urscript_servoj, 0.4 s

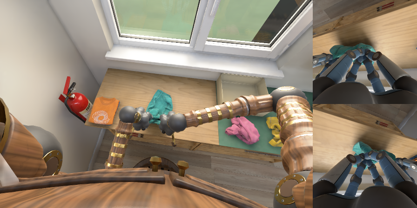R joints 34 65 -131 129 24 -77 52, 410 -7 960, 31 15 -94, 43 86 27, 2, tips 0 -8 181, 11 -2 177, 0 13 180, -7 2 182. L joints 3 -26 -13 135 0 -91 -55, 410 130 959, 30 -15 -94, -42 87 -27, 3, tips 0 9 182, 9 0 180, 2 -14 180, -5 -3 181. Torso joints 569. Base. Camera 98 9 1795, 47 7 -88, 15 -99 0
servoj([0.5869, 1.1406, -2.2809, 2.2541, 0.4240, -1.3510, 0.9099]) # right
rq_move(253) # right
set_thumb([0.000, -0.008, 0.181]) # right
set_index([0.011, -0.002, 0.177]) # right
set_middle([0.000, 0.013, 0.180]) # right
set_ring([-0.007, 0.002, 0.182]) # right
servoj([0.0603, -0.4507, -0.2317, 2.3520, 0.0070, -1.5831, -0.9578]) # left
rq_move(251) # left
set_thumb([0.000, 0.009, 0.182]) # left
set_index([0.009, 0.000, 0.180]) # left
set_middle([0.002, -0.014, 0.180]) # left
set_ring([-0.005, -0.003, 0.181]) # left
set_torso([0.569])
set_base([0.000, 0.000, 0.0000])

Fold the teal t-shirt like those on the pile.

servoj([0.6118, 1.0039, -2.3926, 2.2179, 0.2224, -1.4263, 1.0944]) # right
rq_move(255) # right
set_thumb([0.000, 0.022, 0.159]) # right
set_index([-0.022, 0.000, 0.152]) # right
set_middle([0.000, -0.027, 0.150]) # right
set_ring([0.039, 0.000, 0.149]) # right
servoj([0.0877, -0.6151, -0.2365, 2.3199, -0.0252, -1.3388, -0.8563]) # left
rq_move(255) # left
set_thumb([0.000, -0.025, 0.159]) # left
set_index([-0.030, 0.000, 0.148]) # left
set_middle([0.000, 0.028, 0.149]) # left
set_ring([0.039, 0.000, 0.149]) # left
set_base([0.000, 0.000, 0.0003])
